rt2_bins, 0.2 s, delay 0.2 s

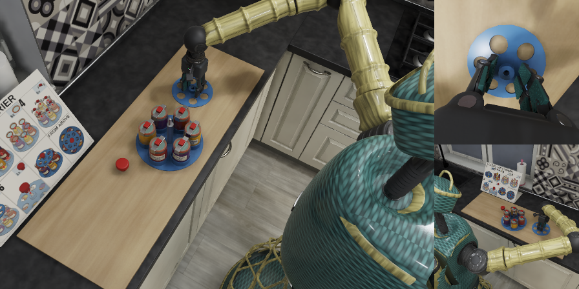R 729 -282 950, 0 0 -100, 100 6 0, 44. Base. Camera 234 544 2036, 22 -51 -83, -84 -54 11

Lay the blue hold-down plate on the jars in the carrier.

0 128 128 132 128 128 128 255 128 128 128
